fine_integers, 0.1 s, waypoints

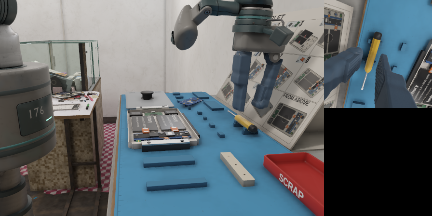R 715 -114 75, -5 -2 -100, -94 -35 6, 26. Base. Camera 675 -641 203, -21 94 -26, 98 22 0
71511,-11379,7480,25371,-17681,-493,2599,0,0,0

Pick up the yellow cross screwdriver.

71577,-11347,5061,25248,-17795,-556,2199,81,90,0
